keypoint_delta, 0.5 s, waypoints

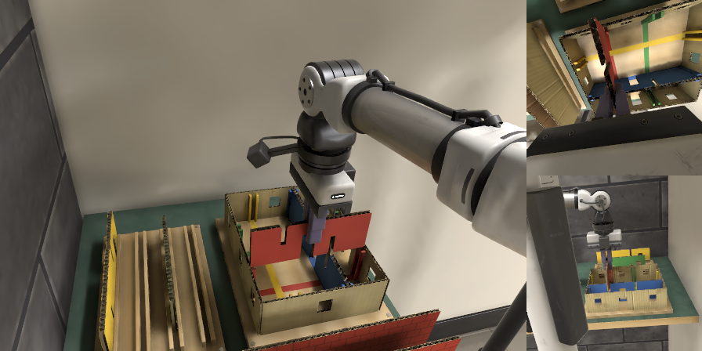R 96 391 449, 2 100 0, -27 0 96, 6. Base. Camera 521, 3 55 84, 100 -6 0

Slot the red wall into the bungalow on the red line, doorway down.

R504525501493501504497501492 B500500500
